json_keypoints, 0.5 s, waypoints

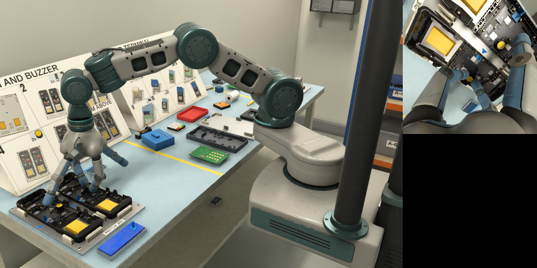R 539 319 30, 0 3 -100, 100 -9 0, 12, tips 0 -16 157, 115 0 146, 0 16 157, -119 0 142. Base. Camera -164 855 586, 50 -75 -44, -83 -55 0
{"arm": {"points": [538.9, 315.1, 150.3, 523.0, 320.3, 30.4, 555.3, 317.3, 30.4], "thumb": [0.0, -15.6, 157.3], "index": [114.6, 0.0, 145.7], "middle": [0.0, 15.8, 157.1], "ring": [-119.2, 0.0, 142.5]}, "base": [0.0, 0.0, 0.000]}

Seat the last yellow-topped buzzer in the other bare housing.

{"arm": {"points": [538.9, 315.2, 148.0, 529.4, 319.8, 28.0, 549.3, 318.0, 28.1], "thumb": [0.0, -13.6, 156.9], "index": [114.5, 0.0, 145.8], "middle": [0.0, 13.3, 156.1], "ring": [-120.0, 0.0, 142.1]}, "base": [0.1, 0.0, 0.000]}
